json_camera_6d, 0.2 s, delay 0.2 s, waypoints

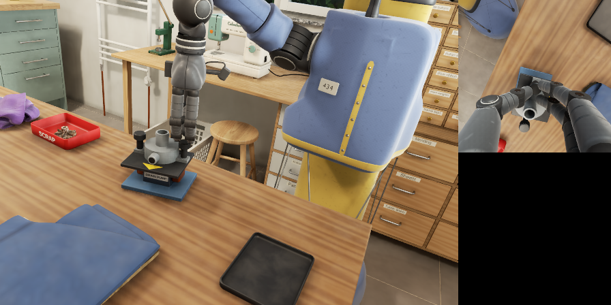R -99 -48 785, -11 88 47, -3 47 -88, 8, tips 0 -16 176, 15 16 179, -15 14 178. Camera 1285, 11 -88 -46
{"arm": {"position": [-0.099, -0.048, 0.785], "rotation": [0.993, 0.114, 0.029, -0.028, 0.468, -0.883], "gripper": 0.008, "thumb": [0.000, -0.016, 0.176], "index": [0.015, 0.016, 0.179], "middle": [-0.015, 0.014, 0.178]}}

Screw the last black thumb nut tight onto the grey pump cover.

{"arm": {"position": [-0.100, -0.048, 0.785], "rotation": [0.915, -0.090, 0.393, 0.387, 0.473, -0.792], "gripper": 0.009, "thumb": [0.000, -0.016, 0.176], "index": [0.015, 0.015, 0.178], "middle": [-0.015, 0.015, 0.178]}}
